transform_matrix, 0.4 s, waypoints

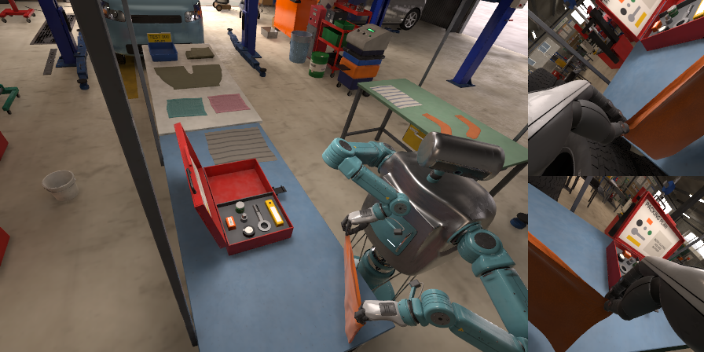R 350 -19 192, 12 -6 -99, 88 -45 13, 0, tips 15 38 124, 21 50 125, 5 49 125. L 496 267 191, 11 -5 -99, -89 45 -12, 0, tips 18 -39 124, 21 -51 126, 7 -45 122. Base. Camera 952 390 1030, -32 -66 -68, -93 36 9
right matrix: 0.451 0.885 0.117 0.350 0.893 -0.447 -0.058 -0.019 0.001 0.130 -0.991 0.192; gripper: 0.000; thumb: 0.015 0.038 0.124; index: 0.021 0.050 0.125; middle: 0.005 0.049 0.125
left matrix: -0.450 -0.886 0.110 0.496 -0.893 0.447 -0.055 0.267 0.000 -0.123 -0.992 0.191; gripper: 0.000; thumb: 0.018 -0.039 0.124; index: 0.021 -0.051 0.126; middle: 0.007 -0.045 0.122
base: 0.000 0.000 0.000

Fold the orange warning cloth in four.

right matrix: 0.452 0.889 0.075 0.398 0.892 -0.450 -0.039 -0.042 -0.001 0.085 -0.996 0.142; thumb: 0.020 0.075 0.104; index: 0.018 0.024 0.111; middle: 0.005 0.038 0.118
left matrix: -0.449 -0.890 0.076 0.544 -0.894 0.447 -0.038 0.244 -0.001 -0.085 -0.996 0.142; thumb: 0.020 -0.074 0.104; index: 0.018 -0.025 0.112; middle: 0.005 -0.038 0.118
